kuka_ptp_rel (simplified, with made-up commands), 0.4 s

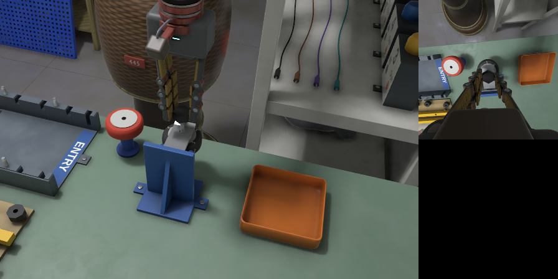R joints -29 14 28 97 0 41 -153, 506 266 166, 0 0 -100, -4 100 0, 30. Torso joints 258. Camera 1018 484 646, -67 -22 -71, -34 94 4

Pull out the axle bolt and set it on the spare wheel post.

PTP_REL {A1 0.28, A2 -2.74, A3 -1.92, A4 0.12, A5 -0.49, A6 4.57, A7 39.02}
GRIP(18.7)
